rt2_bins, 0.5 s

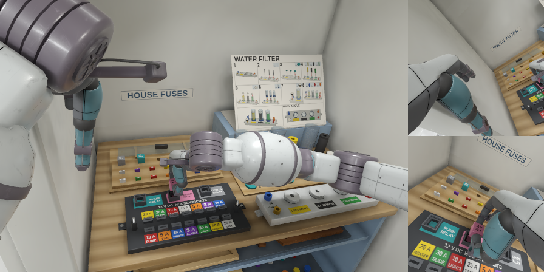R 744 123 65, 8 14 -99, 98 -21 5, 10, tips 24 36 133, 27 77 135, 8 56 79. L 574 359 410, 25 9 -96, -97 9 -24, 119, tips 22 14 152, 30 -130 154, 6 -130 154. Base. Camera 132 362 650, 75 -41 -52, -44 -90 7

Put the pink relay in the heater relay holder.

0 127 128 123 127 127 128 255 128 128 128 128 128 128 128 128 128 128 128 128 128 128 128 0 128 128 128 128 128 128 128 128 128 128 128 128
